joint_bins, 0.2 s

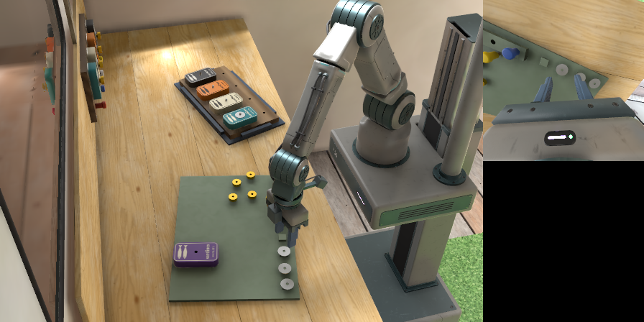R joints -28 26 9 113 -6 41 25, 442 268 83, 0 0 -100, -28 96 0, 44. Torso joints 488. Base. Camera 767 1180 1174, -17 -73 -66, -97 24 -1

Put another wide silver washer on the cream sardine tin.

131 135 131 130 121 120 111 102 128 128 128 128
